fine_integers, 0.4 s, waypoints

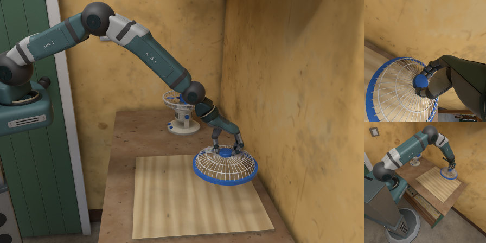R 617 -422 198, 0 0 -100, 79 -62 0, 36, tips 15 21 124, 25 72 126, 6 72 125. Base. Camera -33 -1189 777, 47 77 -43, 85 -52 1
61697,-42154,19803,28242,13710,-7,3607,1495,2078,12428,2478,7187,12554,643,7183,12520,0,0,0

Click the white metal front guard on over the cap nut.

66330,-27505,24019,26593,16787,24,2134,1781,4871,11617,2272,5776,12234,607,5757,12063,-10,0,0
